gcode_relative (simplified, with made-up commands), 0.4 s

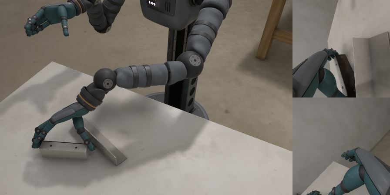R 480 -171 209, 80 54 -26, 58 -81 13, 96, tips 15 -12 123, 21 106 124, 4 106 125, -13 107 122, -28 104 102. L 679 88 31, 54 34 -77, -54 84 -1, 96, tips 14 28 114, 21 -121 115, 4 -120 117, -13 -120 113, -28 -111 97. Camera 963 584 724, -58 -44 -69, -61 79 1

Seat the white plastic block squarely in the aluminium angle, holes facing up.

T2 G91 G1 X0.2 Y0.0 Z-2.1
T2 M100 (thumb) 0.2 -9.5 4.8
T2 M100 (index) 0.0 3.1 0.8
T2 M100 (middle) -0.1 4.5 1.9
T2 M100 (ring) 0.1 5.0 3.7
T2 M100 (little) -0.2 0.6 0.6
